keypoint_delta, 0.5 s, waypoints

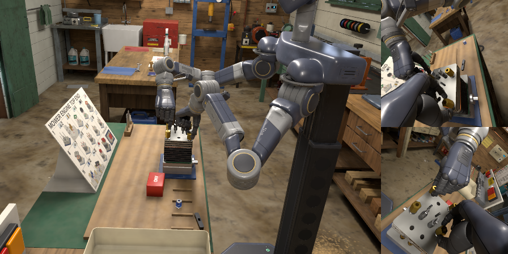R -57 528 1202, 1 100 1, 15 1 -99, 9, tips 13 30 124, 16 64 125, 7 44 69, -9 40 60, -21 40 55. L 28 528 1119, 0 100 0, 50 -1 -87, 12, tips 15 -28 125, 15 -66 125, 7 -44 69, -10 -40 62, -21 -39 56. Base. Camera 722, 2 41 91, 100 -6 0

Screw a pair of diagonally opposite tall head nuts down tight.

R500499500489501484509501514t502510499i500492499m500500504r499501505l500500503 L500500500501499521496499481t501488498i501511498m499500503r500499504l500500503 B500500500
